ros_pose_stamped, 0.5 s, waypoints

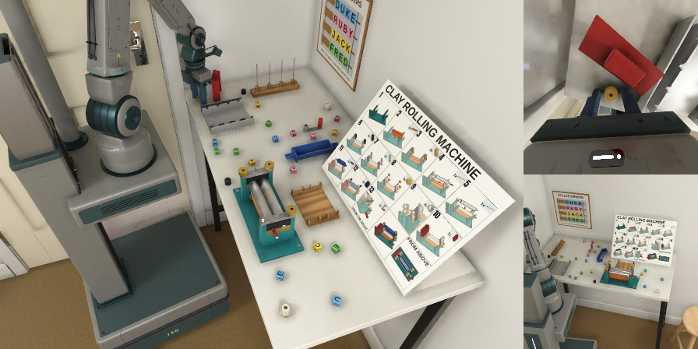R 349 172 16, 0 0 -100, 26 -97 0, 39. Camera 24 -932 796, 32 62 -72, 89 -46 0
pose: {position: {x: 0.3487, y: 0.1723, z: 0.0161}, orientation: {x: -0.991, y: -0.132, z: 0.002, w: 0.001}}
gripper: {position: 0.0387}

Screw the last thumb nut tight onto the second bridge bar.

pose: {position: {x: 0.3484, y: 0.1716, z: 0.0256}, orientation: {x: -0.991, y: -0.132, z: 0.001, w: 0.001}}
gripper: {position: 0.0000}
